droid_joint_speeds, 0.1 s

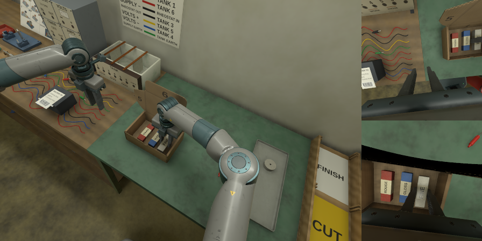R joints 98 4 -107 71 -76 77 -108, 676 44 888, -1 0 -100, -14 -99 0, 33. L joints 110 50 -99 90 102 -95 32, 641 363 1043, 1 0 -100, -12 -99 0, 36. Torso joints 652. Base. Camera 244 -118 1687, 59 14 -80, 36 -93 10

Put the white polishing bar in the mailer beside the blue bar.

[-0.01, -0.01, 0.00, -0.03, 0.01, 0.01, -0.02, 0.62, 0.00, 0.00, 0.00, -0.01, 0.00, 0.00, 0.00, 0.72, 0.000, 0.000, 0.000, 0.00]
